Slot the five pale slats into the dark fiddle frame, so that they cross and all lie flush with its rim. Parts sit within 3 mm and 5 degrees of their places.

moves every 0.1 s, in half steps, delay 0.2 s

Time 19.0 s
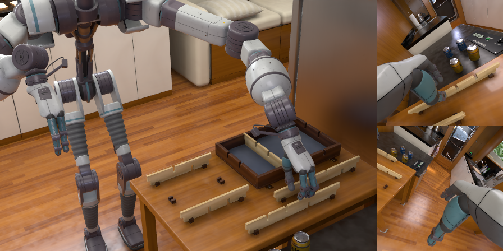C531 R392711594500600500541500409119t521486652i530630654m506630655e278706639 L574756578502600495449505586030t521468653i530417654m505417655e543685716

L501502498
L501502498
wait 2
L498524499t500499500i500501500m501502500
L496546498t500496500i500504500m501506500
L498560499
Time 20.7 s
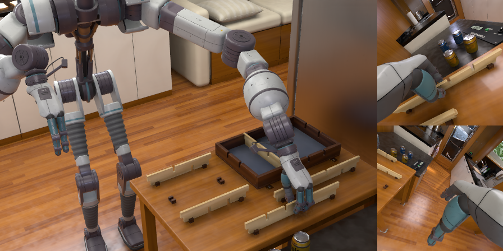C531 R392711594500600500541500409119t521486652i530630654m506630655e278706639 L574771578502600495449505586007t522458653i530430655m506432655e539693714

Lt500494498i500503498m500502498
Lt501487497i500507497m500505498
Lt501484495i499509496m500506497
L500498500
Lt501485495i499510496m501507497
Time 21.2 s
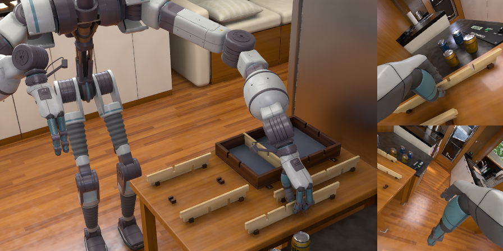C531 R392711594500600500541500409119t521486652i530630654m506630655e278706639 L574771578502600496449505586004t522457653i530433654m506432654e539693714

hold
L500498500
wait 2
L500484500e505486503
L500468500e509478505
L500444500e513470509
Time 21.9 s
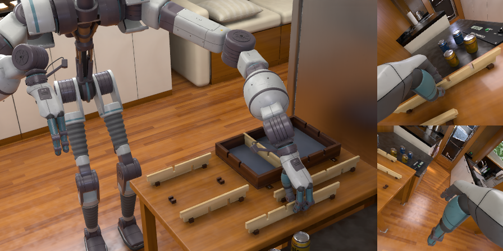C531 R392711594500600500541500409119t521486652i530630654m506630655e278706639 L574771578502600496449505586003t521456653i529433654m506432655e540692714

L498430504500502500500e516468513
L498430512500512500500e521470525
L499442524502524501500e524476535
L498466542503540499500e530486550
L497480557503552499500
